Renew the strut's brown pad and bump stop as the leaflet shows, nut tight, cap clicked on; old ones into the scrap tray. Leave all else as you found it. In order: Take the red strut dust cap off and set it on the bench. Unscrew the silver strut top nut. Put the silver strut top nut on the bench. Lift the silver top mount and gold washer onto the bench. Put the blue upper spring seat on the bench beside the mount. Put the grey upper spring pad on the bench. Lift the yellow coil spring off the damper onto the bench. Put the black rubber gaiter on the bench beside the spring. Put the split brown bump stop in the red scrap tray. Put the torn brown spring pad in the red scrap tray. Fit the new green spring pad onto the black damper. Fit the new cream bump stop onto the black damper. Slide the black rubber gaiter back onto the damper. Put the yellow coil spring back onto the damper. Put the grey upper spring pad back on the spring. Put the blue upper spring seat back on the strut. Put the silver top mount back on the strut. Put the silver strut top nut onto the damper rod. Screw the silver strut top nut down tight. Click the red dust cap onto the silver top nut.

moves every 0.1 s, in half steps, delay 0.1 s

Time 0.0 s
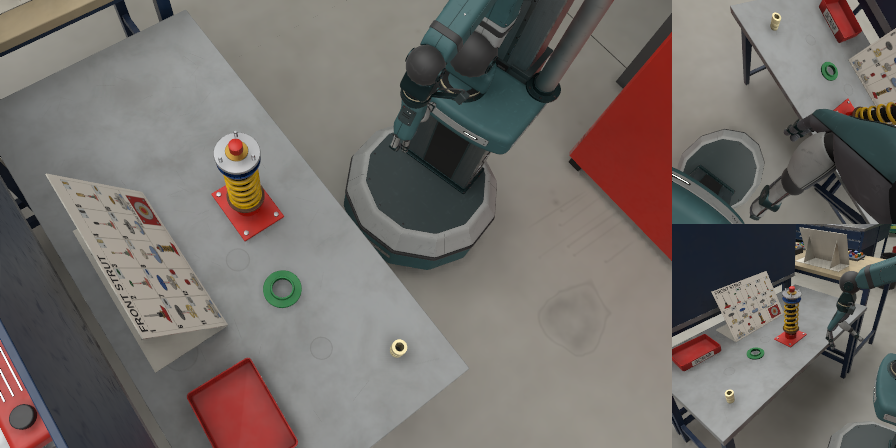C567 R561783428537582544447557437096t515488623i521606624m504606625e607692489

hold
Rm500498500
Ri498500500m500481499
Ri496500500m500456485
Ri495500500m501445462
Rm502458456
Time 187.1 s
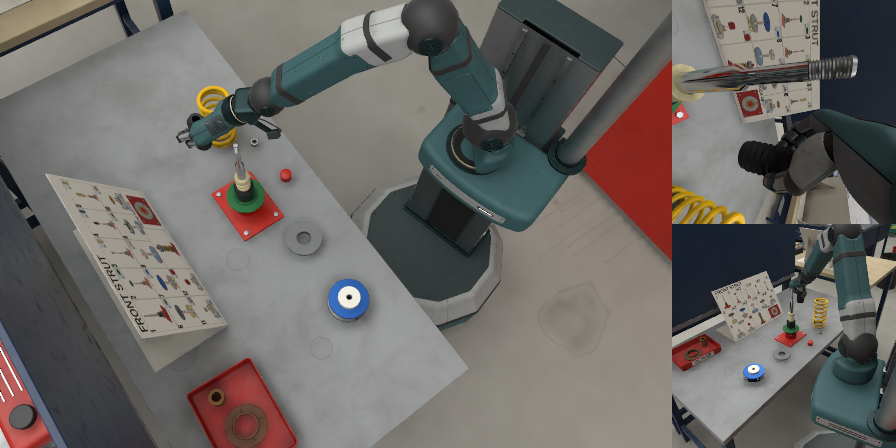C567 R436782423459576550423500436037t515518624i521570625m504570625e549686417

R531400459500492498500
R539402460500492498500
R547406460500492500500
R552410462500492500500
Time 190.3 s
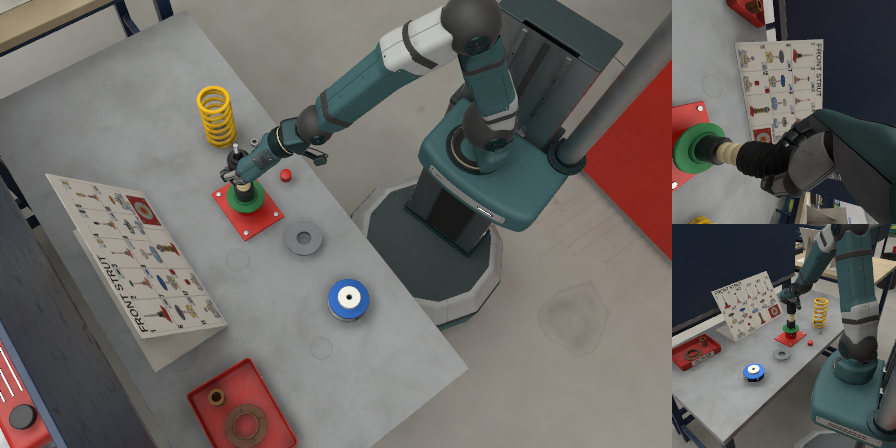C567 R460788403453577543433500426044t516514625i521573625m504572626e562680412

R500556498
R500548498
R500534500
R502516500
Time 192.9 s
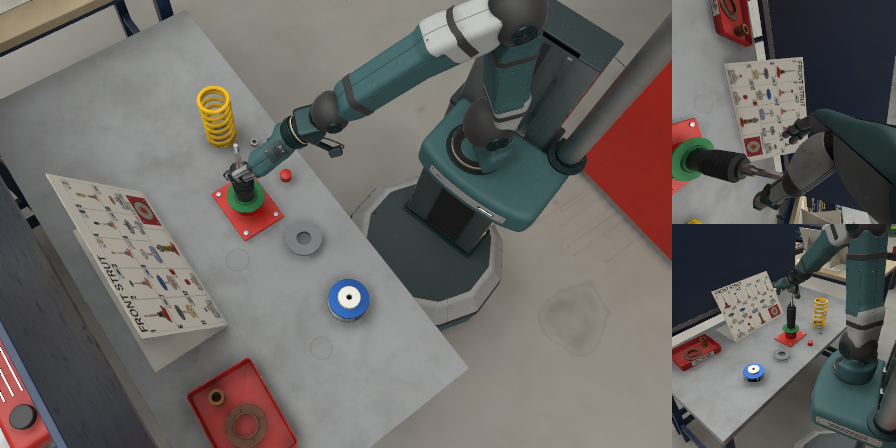C567 R466768398454580539433498426093t515493624i521600625m504602626e578675413

R443486562482530491500i500504499
R441506564482532491500
R443520566482532493500
R448526567482532493500
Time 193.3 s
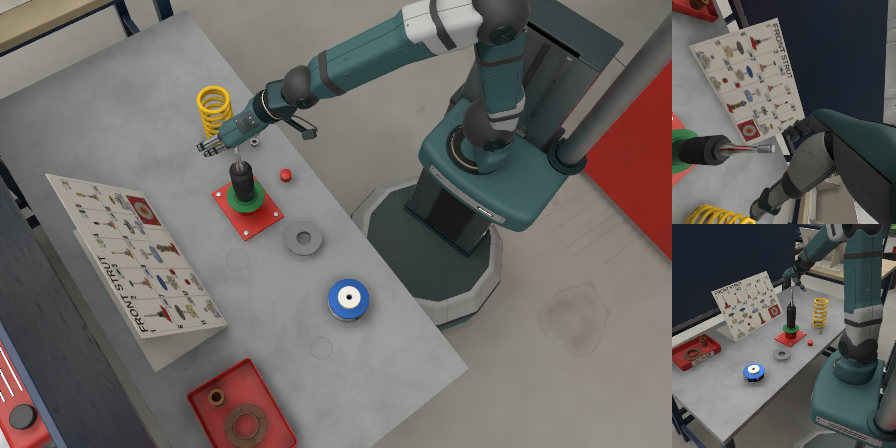C567 R455766410469587537418495443096t515487623i521604625m504606625e572676415

R454530568482532493500
R460532567482532493500
R468532565481532496500
R476532566481532496500
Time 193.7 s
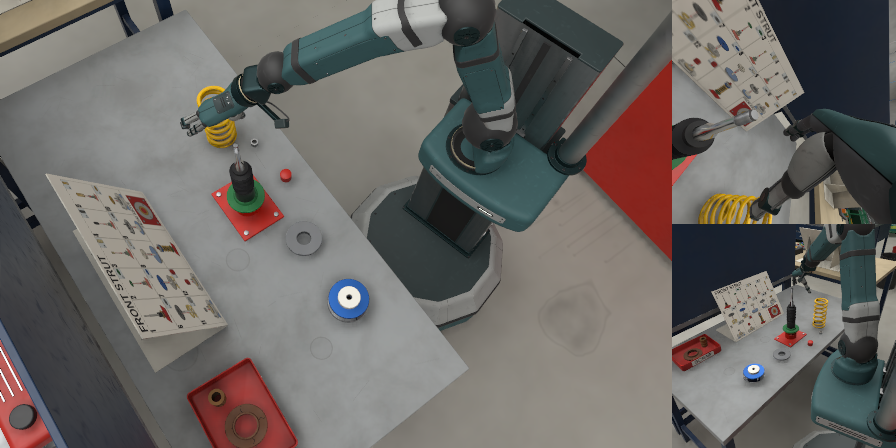C567 R447773423481593531407493464096t515487623i521604625m504606625e560680417

R480532567483532495500
R485532568483532495500
R490532567483532495500
R496532564483532495500
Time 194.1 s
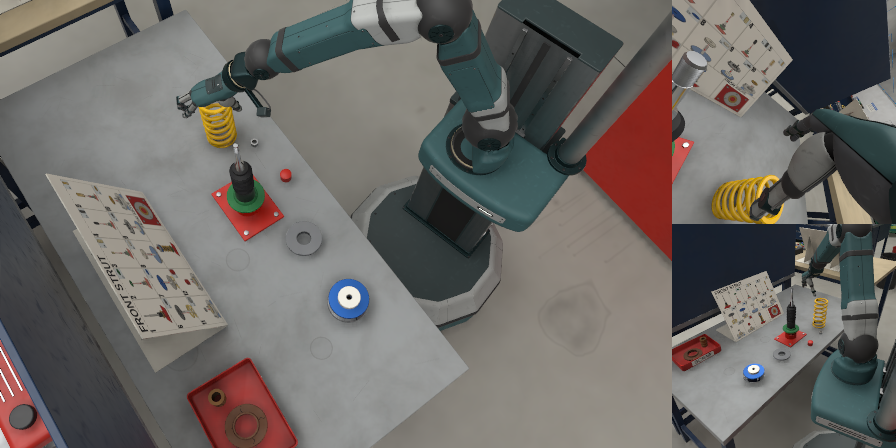C567 R443780436491597521401494487096t515487623i521604625m504606625e552684422

R498532565483532497500
R500532565483534497500
R504532564483534497500
R508532562483532497500
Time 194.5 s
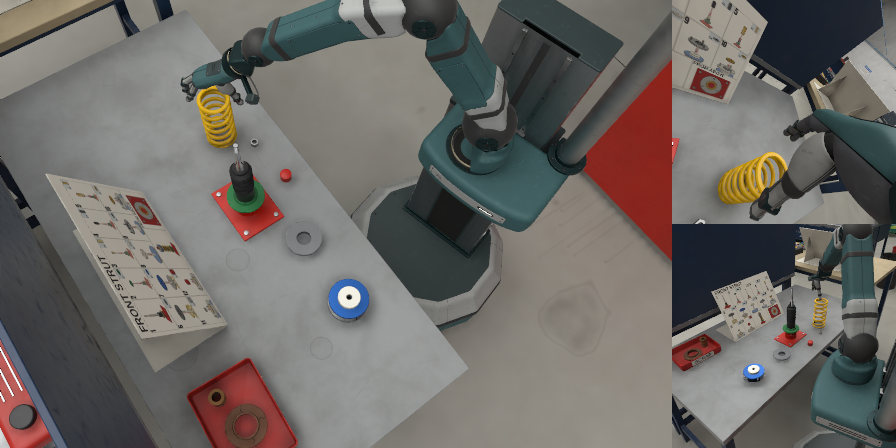C567 R443786447497599511400496508096t515487623i521604625m504606625e547688427

R508526553487526498500
R506520540491520498500
R503510524494512499500
hold
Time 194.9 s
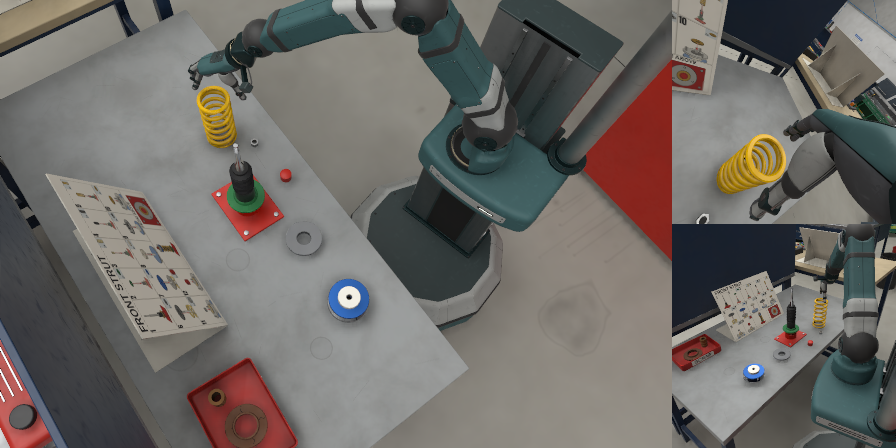C567 R444792457500600500404500528096t515487623i521604625m504606625e544691431

hold
hold
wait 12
R489508494500498500500
R476516490500496500500
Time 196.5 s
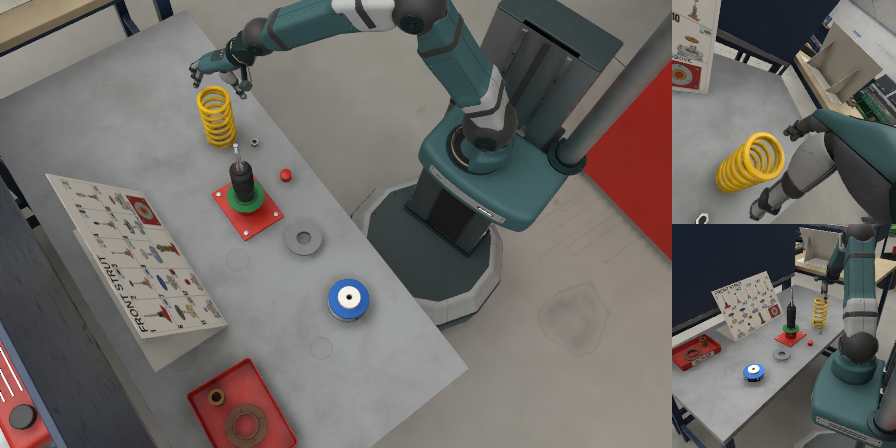C567 R445792458500600500404500529096t515487623i521604625m504606625e544691432

R473528489
R480532492500498500500
R491532494
R497530496
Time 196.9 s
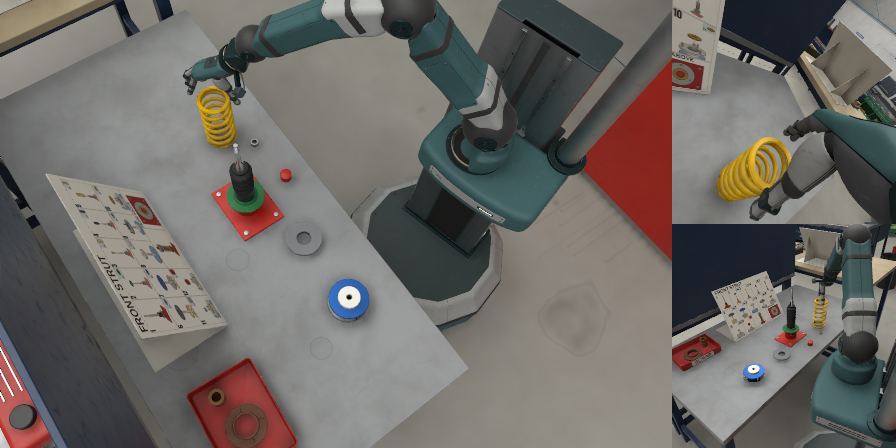C567 R440797456501600500404501528096t515487623i521604625m504606625e539695432

R500518498
hold
R500500500
Rt500511502i500495501m500494500
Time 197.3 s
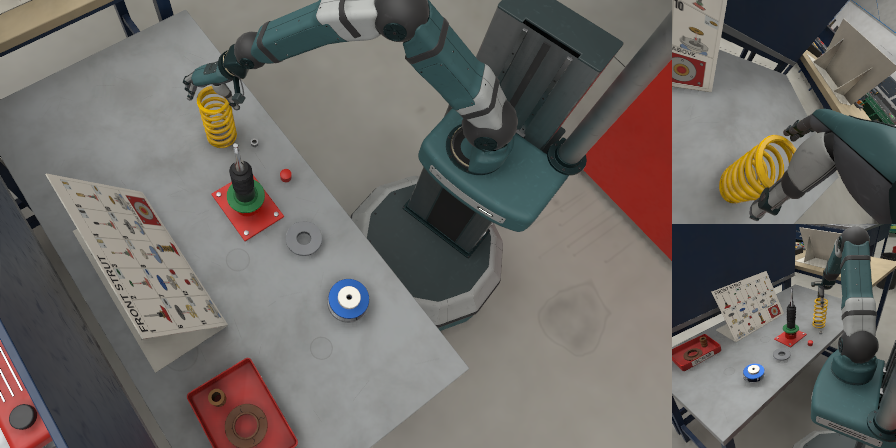C567 R440801456500600500404500527096t515487623i521604625m504606625e538697432

Rt500518502i500488501m500488500
Rt500516501m500488500
Rt500511500i500493499m500488500
Rt500497500i500503499m500488500
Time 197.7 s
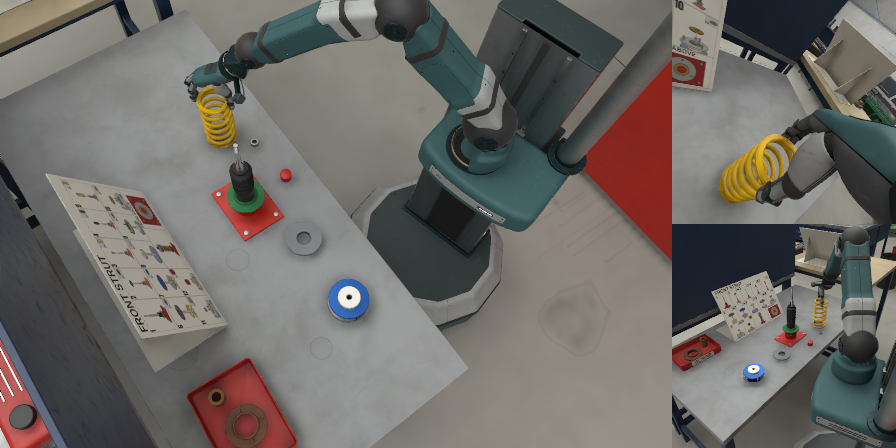C567 R440801456500600500404500527077t515502624i521593626m504595625e538697432

Rt500510501i500497501m500499500
Rt502532498i499484501m500494500
Rt503551490i499470499m500489499
Rt504553487i499467497m501483498
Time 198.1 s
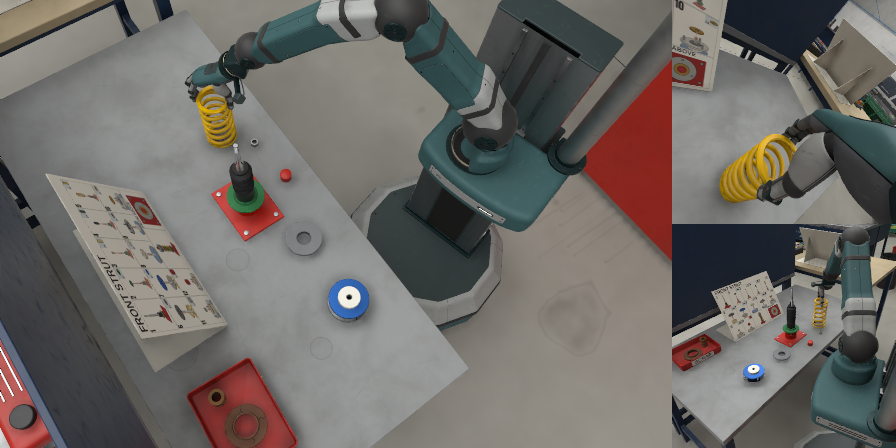C567 R440801456500600500404500527072t515505625i521593626m504592626e537697432

Ri499466496m501482497
Rt504549486i499465496m501481497
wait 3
Rt503545489i499468497m500483497
R500496502t503541492i499472499m500484498
R501496504t502538493i499474499m501486498
Rt502535494i499476499m501487498
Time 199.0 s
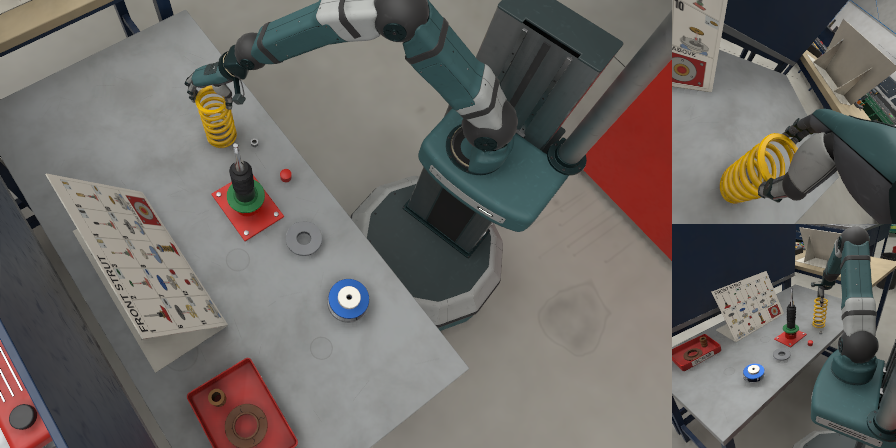C567 R440801456500600500404500527071t515507624i522593626m504592626e537697432

Rt501534495i499477500m501488499
Rt501533496
Rt502533495
R500490502t502541492i498472498m500485498
R500480500t503547489i498468498m500483498
R500460500t504549487i498466496m500482497
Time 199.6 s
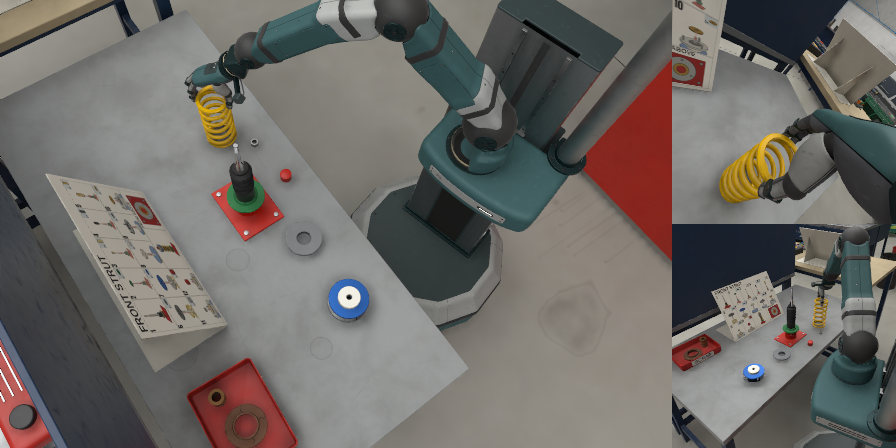C567 R440801456500600500404501527071t515506624i522593626m504592626e538697432

R502436500t504550487m501482497
R504408497
R505390493500498500500t503548488i499467497
R508380486t503545490i499470498m501484498
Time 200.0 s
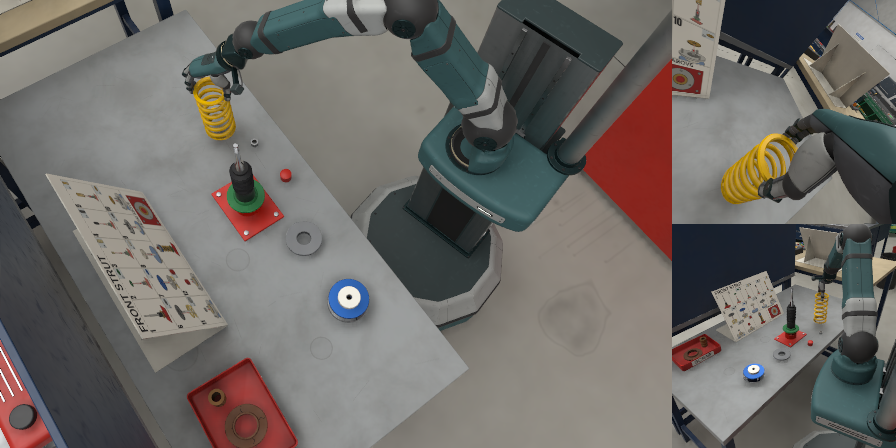C567 R440790456500600500404500527070t515507625i521592626m504592626e542693431

R508380480500496500500t502541492i499473499m501486498
R513382471500496500500t502538493i499476499m501487498
R516384464500494500500t502535494m501488498
R518388456500492500500t502534495i499477500m501488499
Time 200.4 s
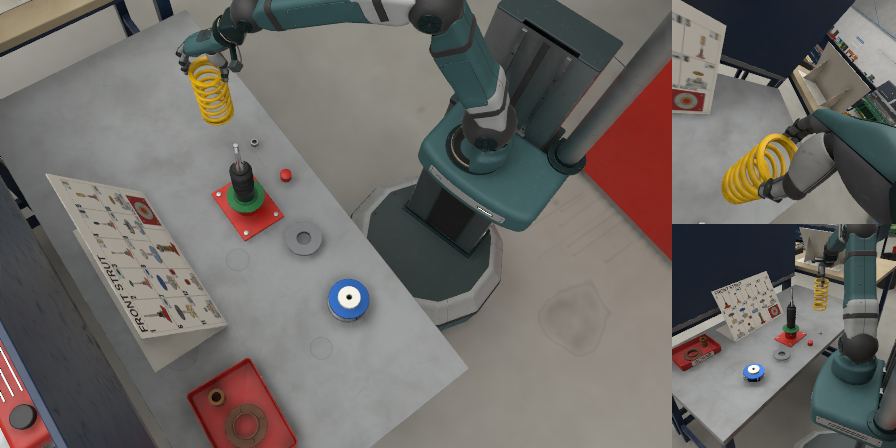C567 R441767452500600500403500525071t515506625i521593626m504592625e551686427

R521392449500490500500t502535494i499476499
R523398441500490500500t502537493i499475499m501486498
R526402434500488500500t502539493i499473499
R527406428500488500500t502541492i499472499m500485498
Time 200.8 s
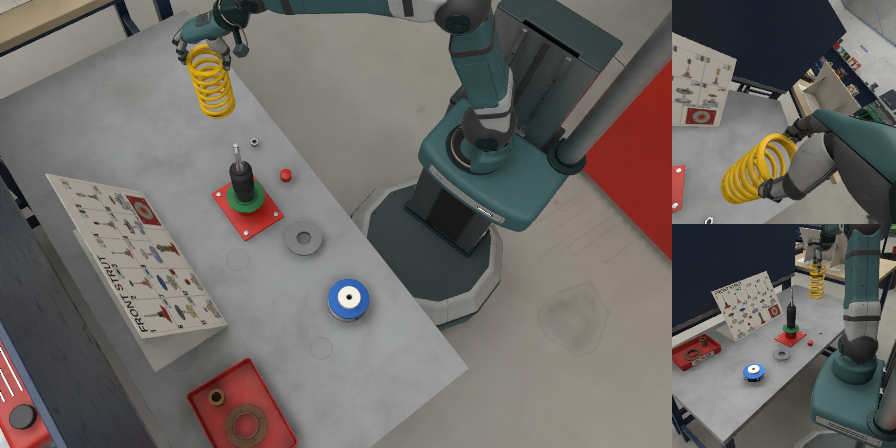C567 R445746442500600500402500519071t515507624i522593626m504592625e561680423

R530412423500486500500i498471498
R531416419500486500500
R531416419500484500500
R531420419500484500500
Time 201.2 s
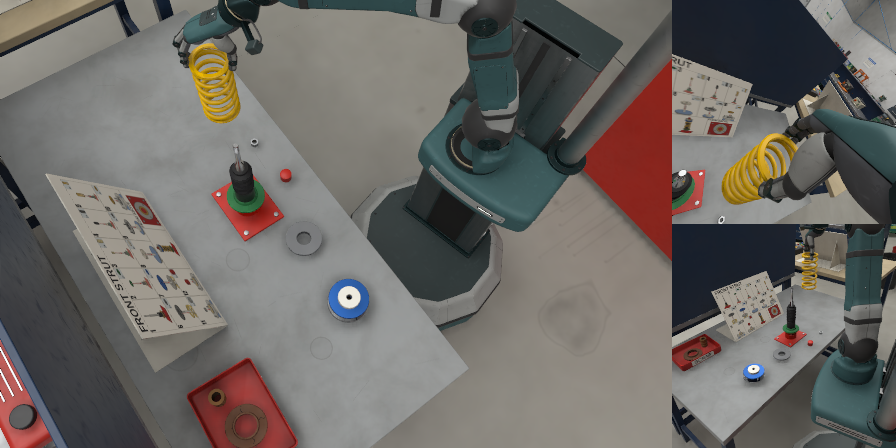C567 R451728427500600500400500509071t515507624i521593626m503592625e569677419

R528426423500486500500
R526444432500488500500
R522466443500488500500
R516494454500490500500
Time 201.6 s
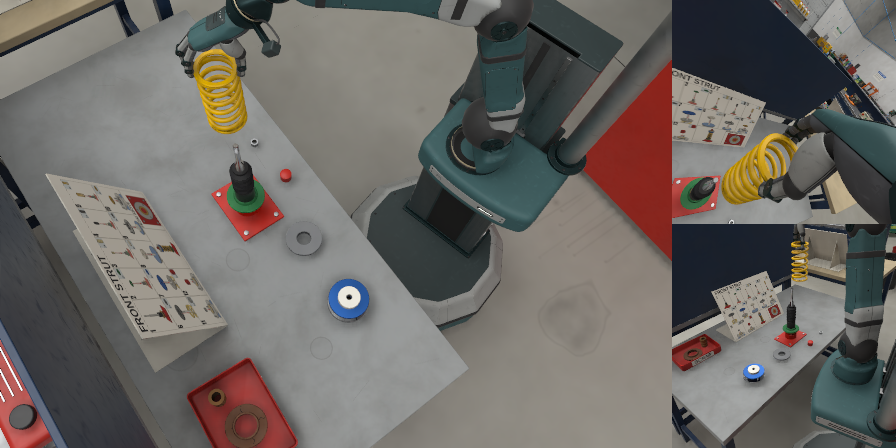C567 R457714412500600500400500499071t515507624i521593626m503592625e574676416

R512520467
R508550478500496500500
R504576489500498500500t502540492i499472499m502485498
R501588496
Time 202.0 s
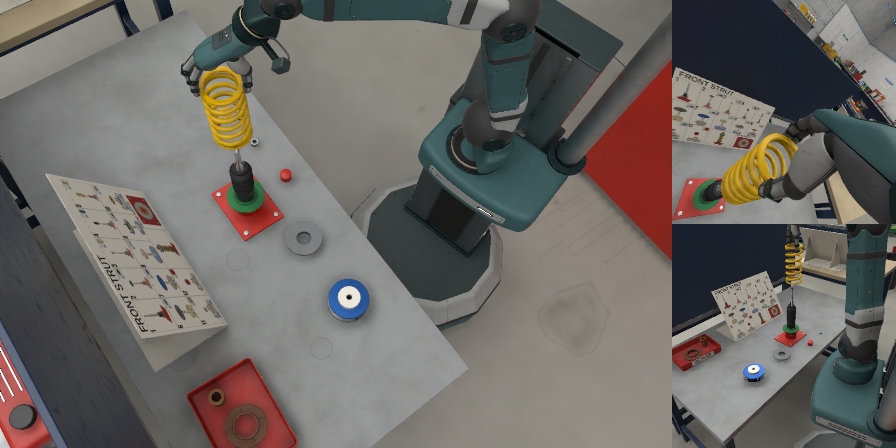C567 R459719404500600500400500494071t515507624i521593626m503592625e577675415

R502584500
R502570502
R502554502
R500540502
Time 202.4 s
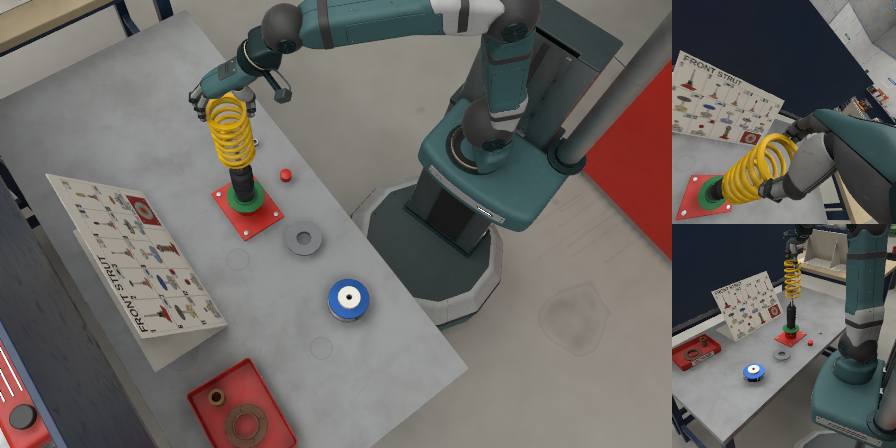C567 R460737404500600500400500494071t515507624i521593626m504592625e576675415

R500528502
R502516502
hold
hold
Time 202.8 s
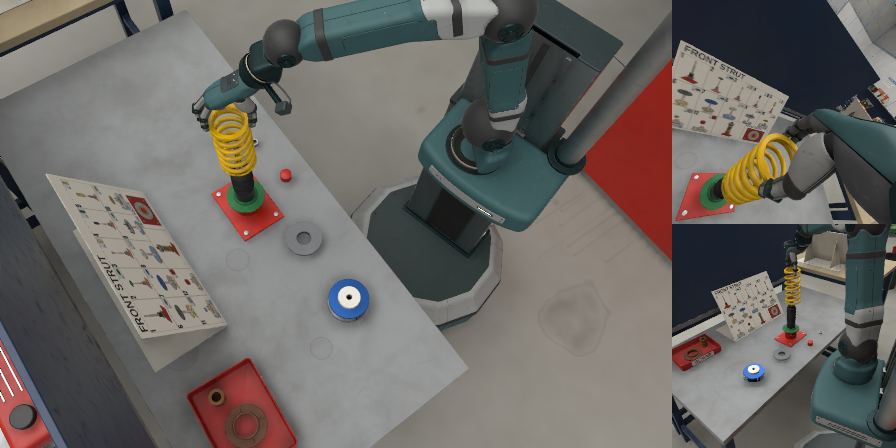C567 R460744404500600500400500494071t515507624i521593626m504592625e575675415

hold
hold
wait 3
R505506495500498502500
R510522488501498504500
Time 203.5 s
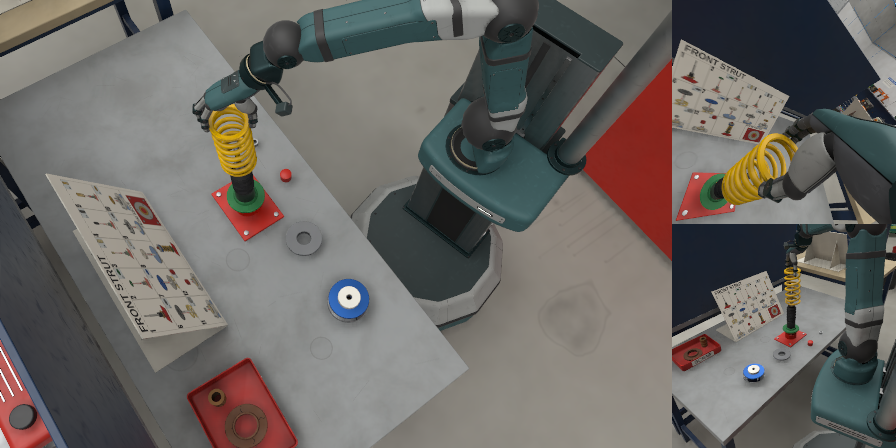C567 R460745404500600500400500494071t515507624i521593626m504592625e575675415

R510548490
R505572495500500502500
R502594500
R500602500
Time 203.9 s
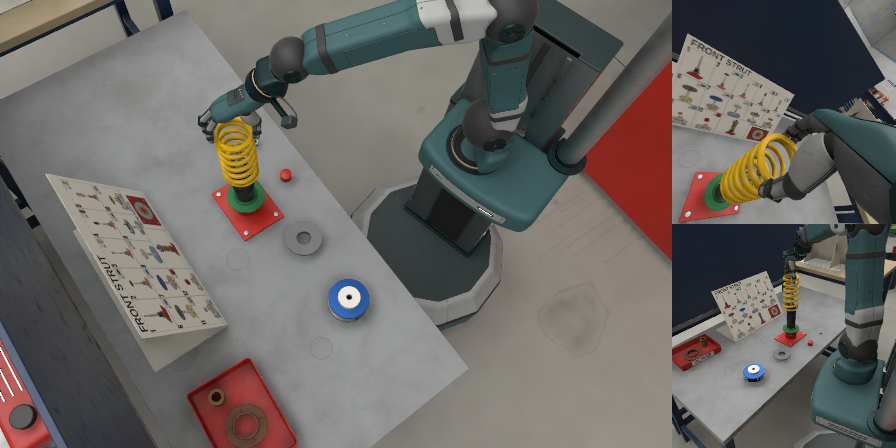C567 R461755402498600500400498492071t515507624i521593626m504592625e575676415

R502598502
R502584500
R502560502
R502538502
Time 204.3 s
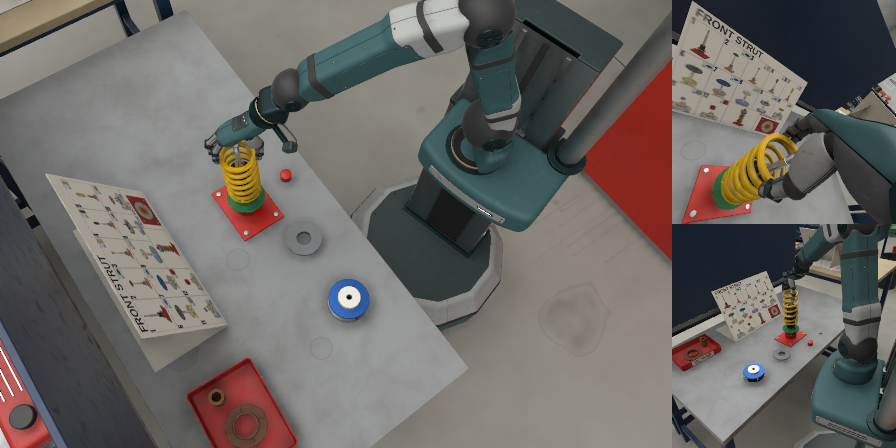C567 R461776402498600500400498492071t515507624i521593626m504592625e566678414

R500524502
R500518500
R500510502
R502500502
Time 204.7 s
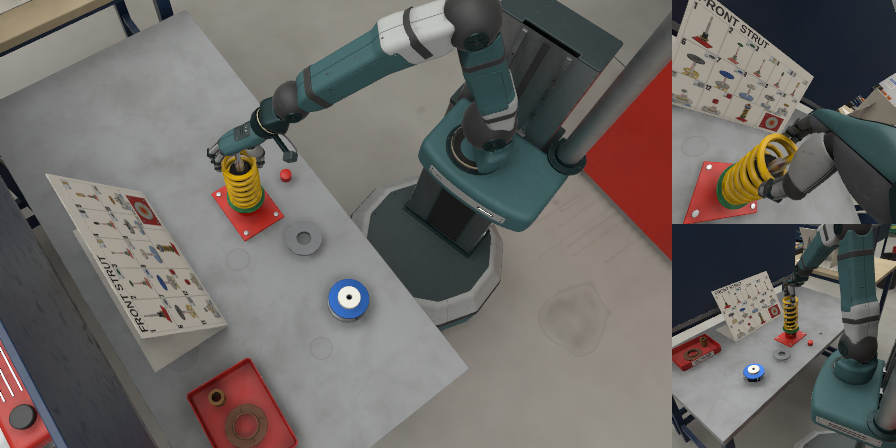C567 R461783402498600500400498492071t515507624i521593626m504592625e562680414

hold
hold
hold
R500498502t501531496i499478500m500488499
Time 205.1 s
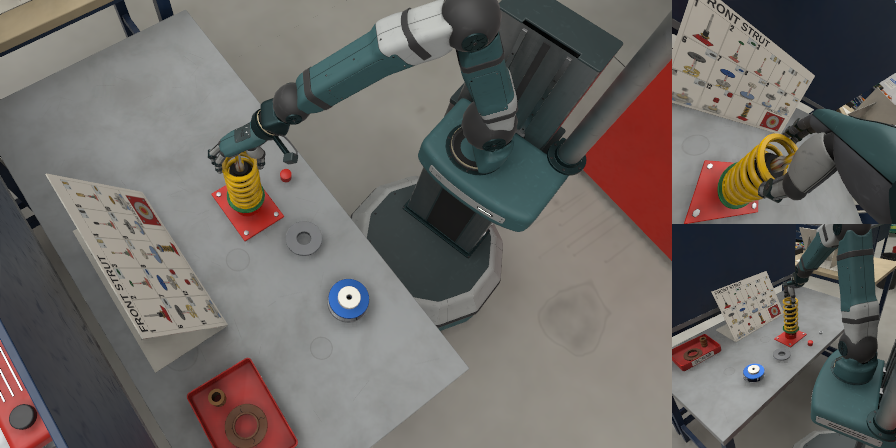C567 R461784402498600500400498492071t515507624i521593626m504592625e562680414

Rt500511500i500493501m500496500
R500498500500500500500t500499500i500501500m500501500
Rt500497500i500503500m500503500
Rt501496500i500505500m500505500
Rt501481497i500511498m500514499
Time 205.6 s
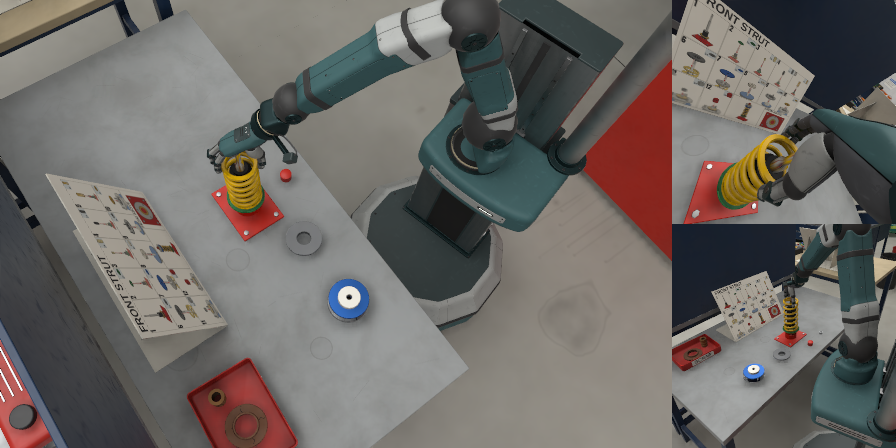C567 R461784402498600500400498492077t515503624i522595626m504595626e562680414

Rt501481497m501513499
Rt500488498m500508500
Rt500498500m500501500
hold
hold
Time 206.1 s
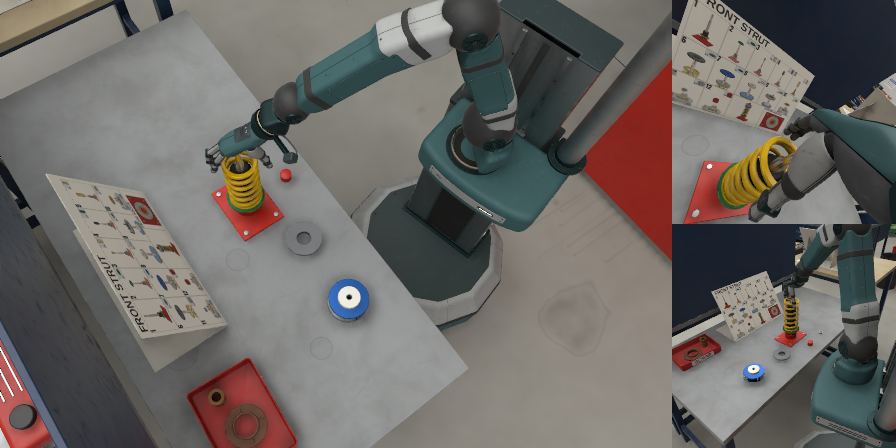C567 R461784402498600500400498492096t515486622i522605624m504608625e562680414

Rm500499500
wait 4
R500496500
R500484500
R502468500
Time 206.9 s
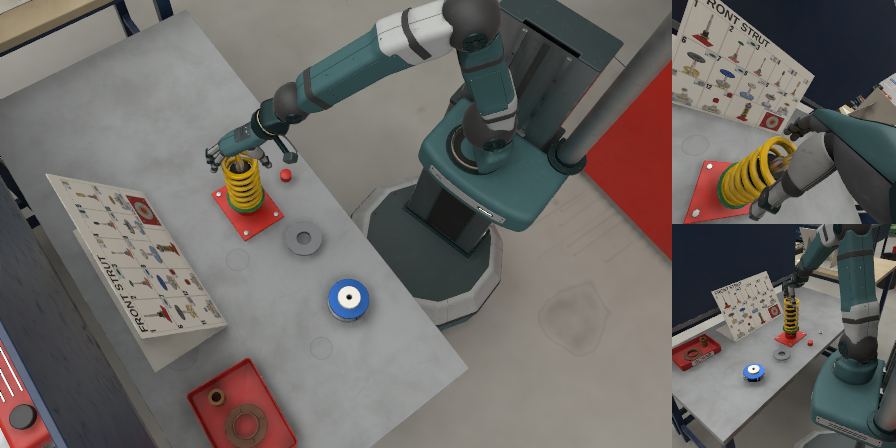C567 R461783402498600500400498492096t515487623i522605624m504606625e562680414

R508448498
R517438493500498500500
R534452485500496500500
R549482478500494498500
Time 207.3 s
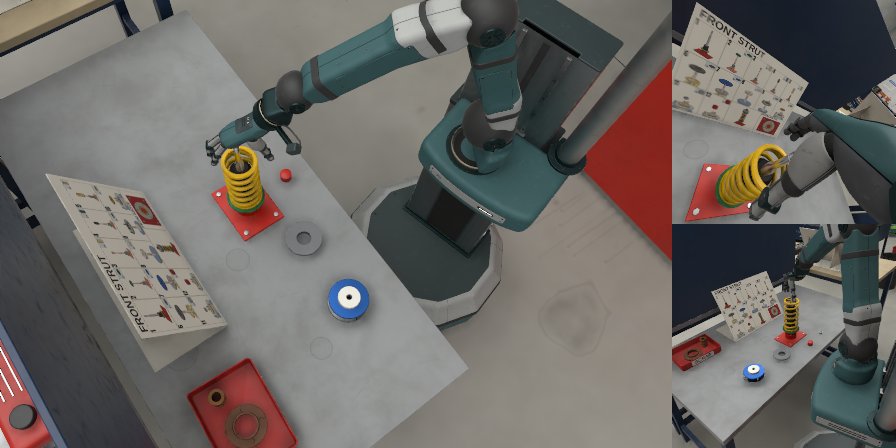C567 R463773401498600500400498491096t515487623i522606624m504606625e568677414

R567514469502490498500
R580536462502488498500
R584554461500488498500
R578566463500490498500
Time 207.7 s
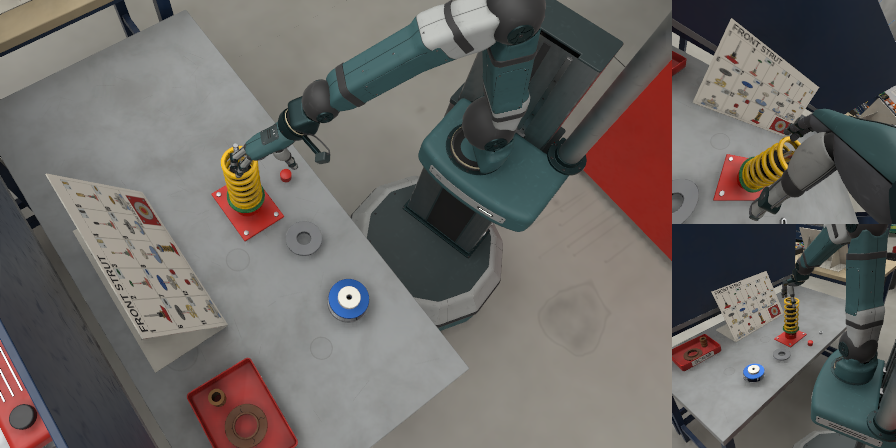C567 R478776395498600500401499484096t515487623i522606624m504606625e578675414

R569578466500490498500
R561584468500490498500
R552594474500490498500
R543600478500492498500
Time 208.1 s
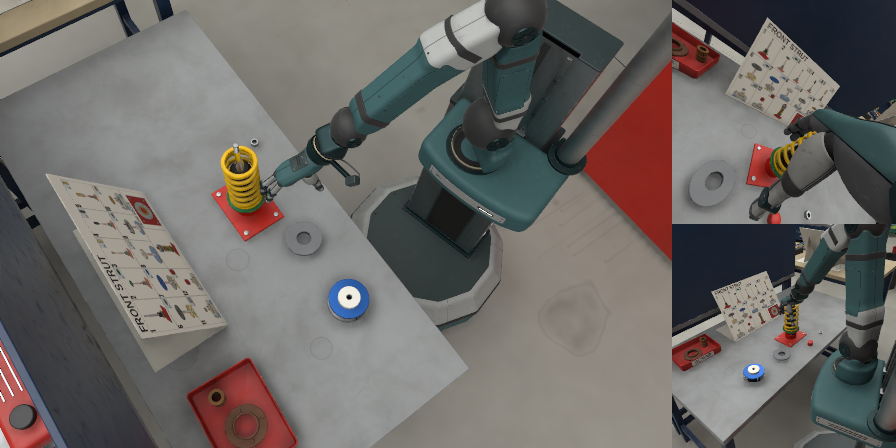C567 R492793389499600500403499477096t515487623i522606624m504606625e578675413

R531604482500494498500
R524604487500496500500
R517604491500496500500
R513598493
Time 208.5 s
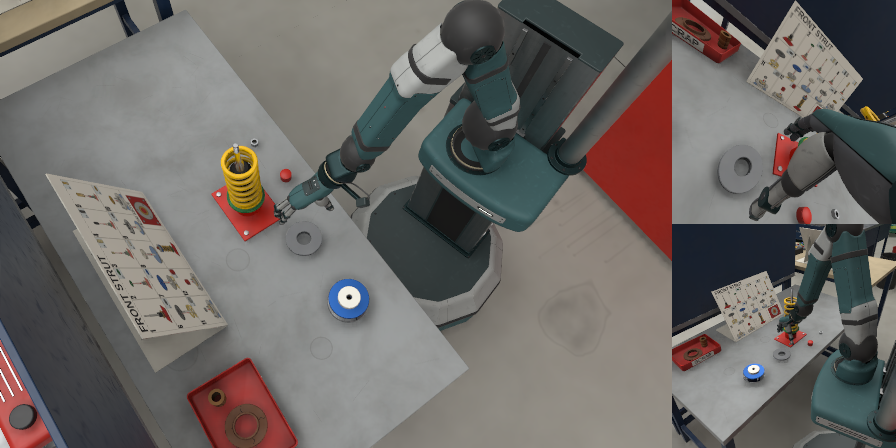C567 R498814386500600500404500473096t515487623i522606624m504606625e562680408

R506576497
R502548498
R502522500
hold
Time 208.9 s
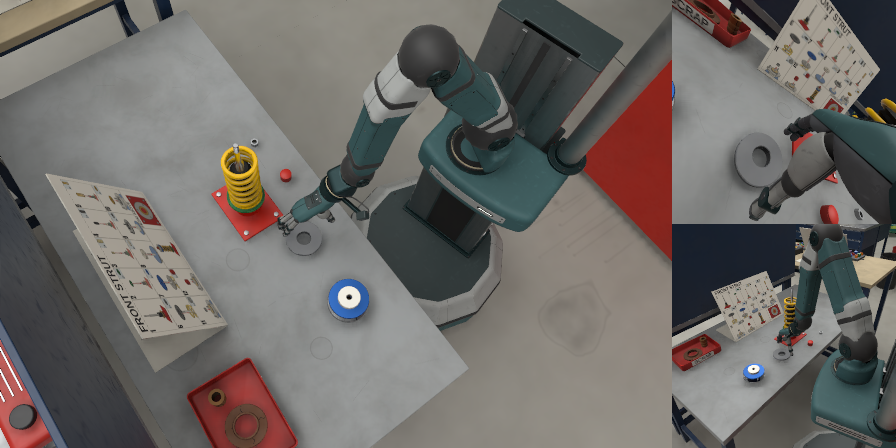C567 R499828385500600500404500472096t515487623i522606624m504606625e546689403

hold
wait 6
R498502498
hold
hold
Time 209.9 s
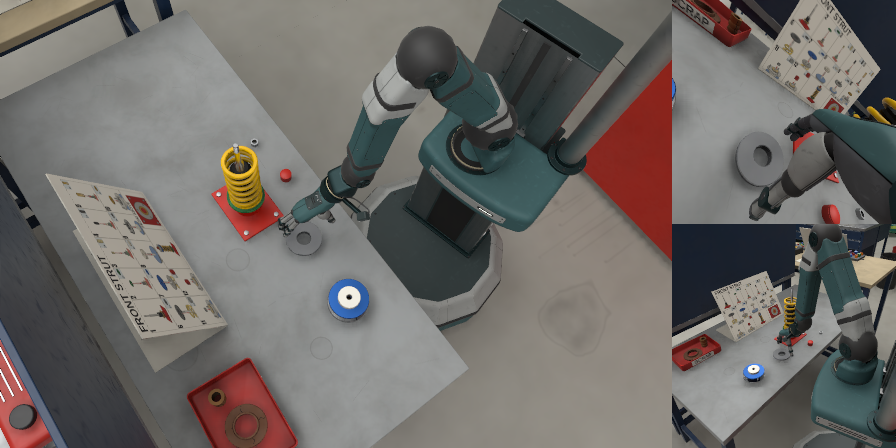C567 R499828385500600500404500473096t515487623i522606624m504606625e545690402

hold
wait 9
R496510489500498500500
R490522478500494500500
R489534476
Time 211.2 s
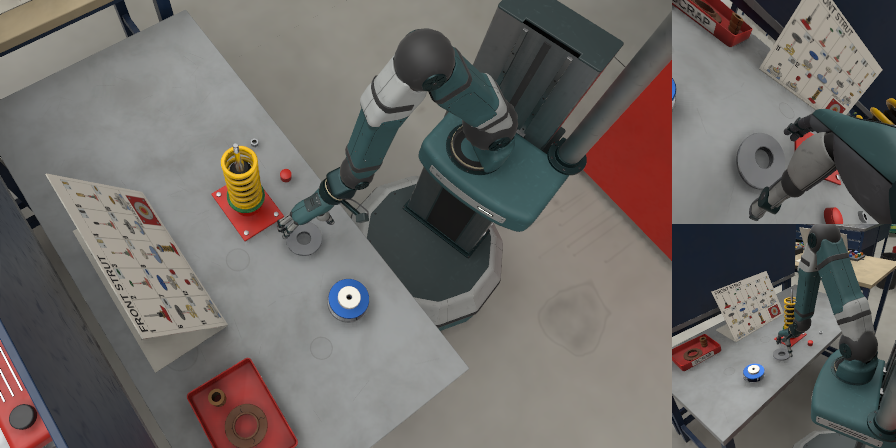C567 R498830384500600500404500472096t515487623i522606624m504606625e545691402

R493540483500496500500
R496538491
R499532496
R500518498
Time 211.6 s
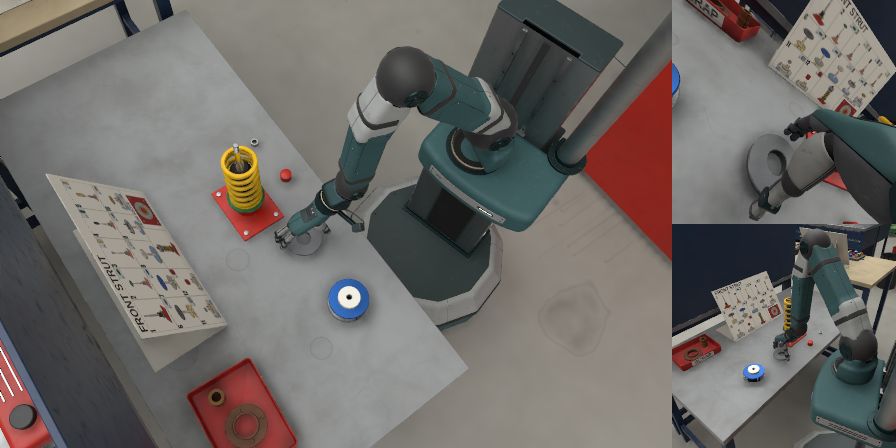C567 R497838381500600500405500469096t515487623i522606624m504606625e538697398

hold
R500500500
Rt500510502i499492502m500495500
Ri499490501
Ri500491501m500495500
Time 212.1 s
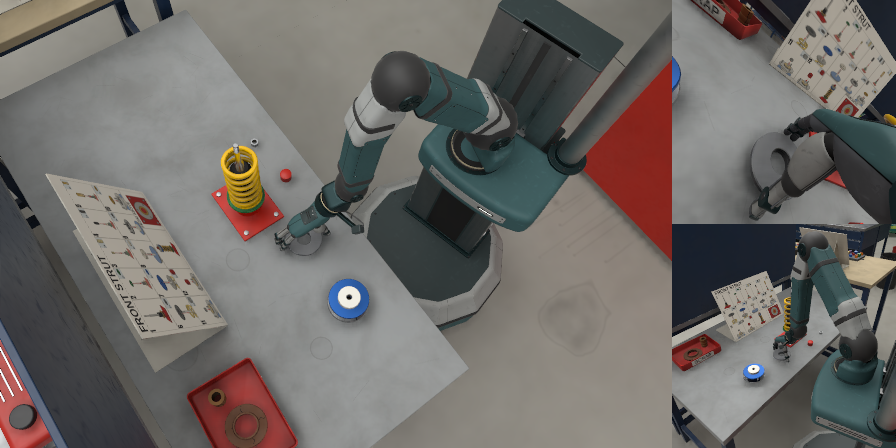C567 R497839381500600500405500469096t515489623i521604624m504605625e536699397

Rt500505500i500495500m500495500
Rt500499500i500500501m500495500
Rm500495500
Rm500495500
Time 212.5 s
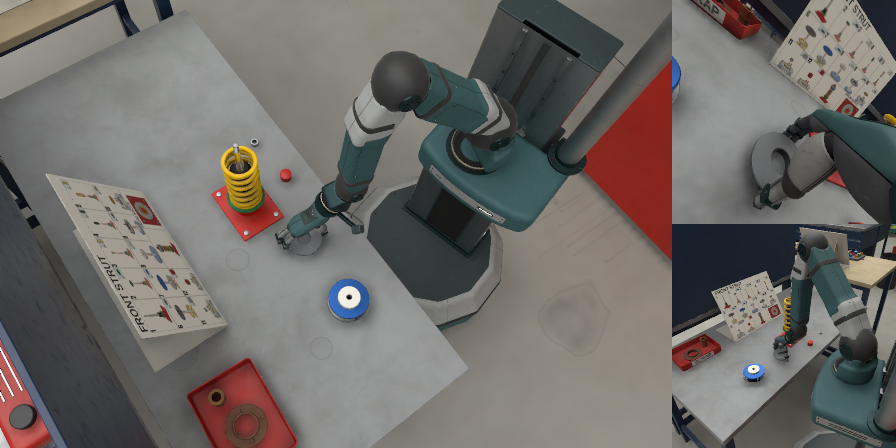C567 R497839381500600500405500469087t516496624i521597625m504598625e536699397

Rt500501500m500499500
Rt500511501i500495500m500498500
Rt500521502i500489501m500495500
Rt500526501i500484501m500491500
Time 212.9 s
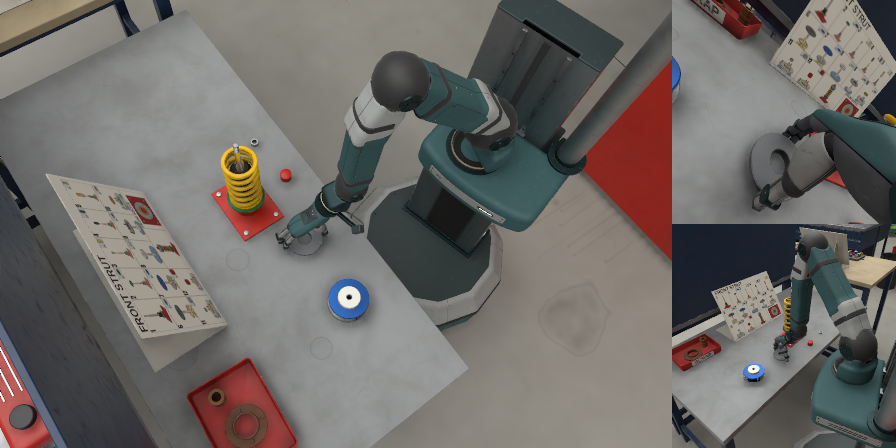C567 R497839381500600500405500469086t516496624i521597626m504596625e536699397

hold
Ri499484501m500489500
R500500500i499484501
Rt501522500
R500498500
R500484500
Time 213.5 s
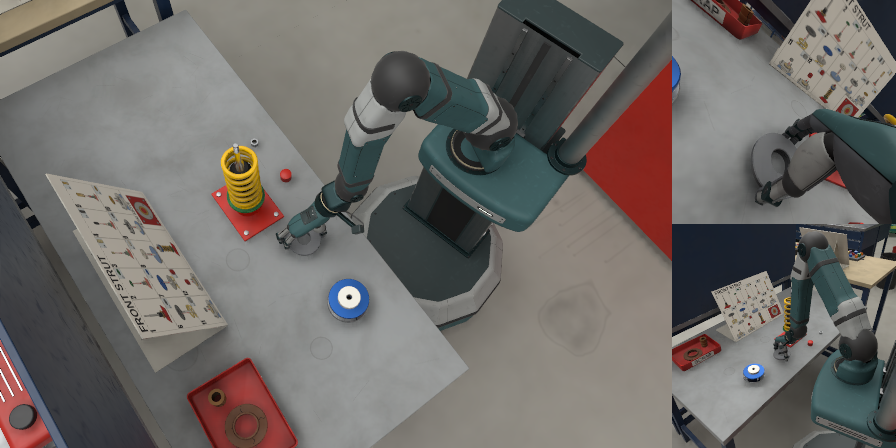C567 R497839381500600500405500469078t515500625i521593626m504593625e536699397

R500464500
R500434500
R500410500
R498394502
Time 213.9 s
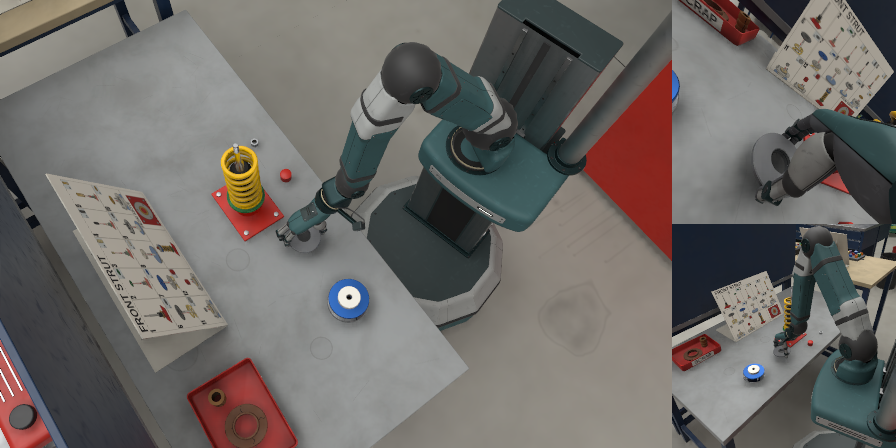C567 R496832381500600500405500469076t515502625i521593626m504593625e542693399

R494388503500502500500
R493388505
R491388506500502500500
R485388509500504500500
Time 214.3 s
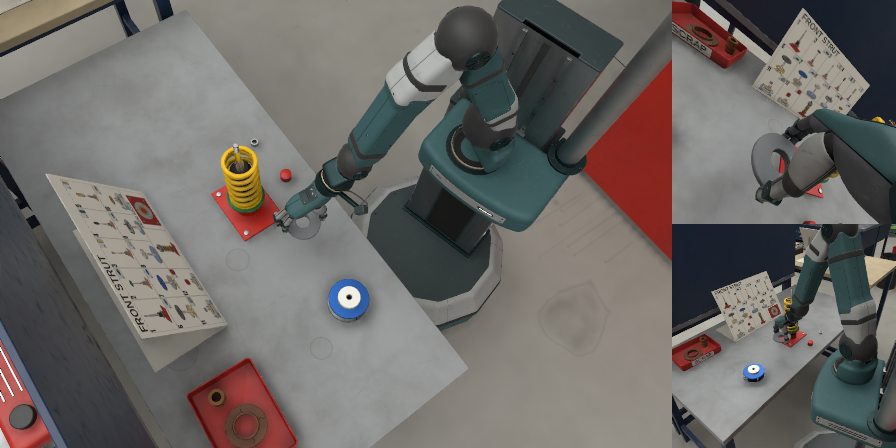C567 R496810381500600500405500470075t515502625i521592626m504593625e563680406

R482390512
R476390515500506498500
R471392518500506498500
R464396523500508500500
